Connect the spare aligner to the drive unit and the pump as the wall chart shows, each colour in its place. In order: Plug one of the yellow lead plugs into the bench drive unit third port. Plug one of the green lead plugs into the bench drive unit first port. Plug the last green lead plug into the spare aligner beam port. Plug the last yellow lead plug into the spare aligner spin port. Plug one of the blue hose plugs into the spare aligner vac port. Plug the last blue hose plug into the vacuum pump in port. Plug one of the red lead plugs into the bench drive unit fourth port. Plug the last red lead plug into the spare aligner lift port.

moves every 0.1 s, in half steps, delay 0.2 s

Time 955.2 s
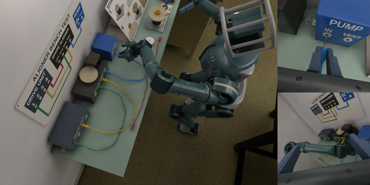C568 R541711443418513444453539579110e580764517 L472795427433572517525500597013e528726353

L490500502
L488498502
L488498504
L488498504
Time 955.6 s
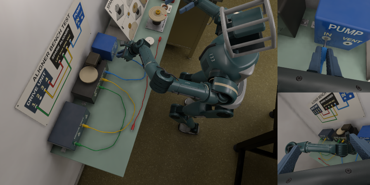C568 R541711443418513444453539579110e580764517 L470796428433572517524500597013e527727354

L486498504
L484498504
L484498504
L486498504502500502500
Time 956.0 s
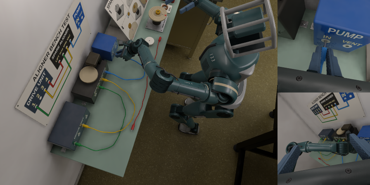C568 R542711443418513444453539579110e580764517 L468796428433573516524501597013e527728355

L482498506e502498508
L478498506
L476498506
L472500508
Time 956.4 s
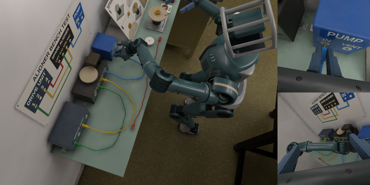C568 R542711442418513444453539579110e580764517 L467795429434573517524500597013e527728356

L474500508
hold
hold
L486498504
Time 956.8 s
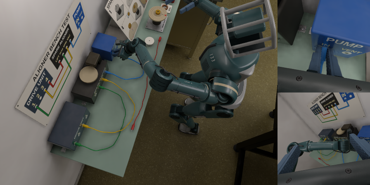C568 R542711442418513444453539579110e580764517 L464795429433573517525500597013e527728357

L494500502
L502500498
L504500498
hold
